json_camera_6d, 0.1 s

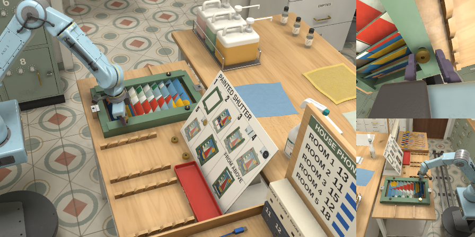R -211 -13 1590, 18 72 67, 8 67 -74, 37. Base. Camera 1968, 2 -74 -67
{"arm": {"position": [-0.211, -0.013, 1.590], "rotation": [0.981, -0.187, -0.057, 0.084, 0.669, -0.738], "gripper": 0.037}, "base": [0.000, 0.000, 0.000]}

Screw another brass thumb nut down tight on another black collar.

{"arm": {"position": [-0.211, -0.012, 1.590], "rotation": [0.981, -0.186, -0.058, 0.084, 0.669, -0.738], "gripper": 0.000}, "base": [0.000, 0.000, 0.001]}
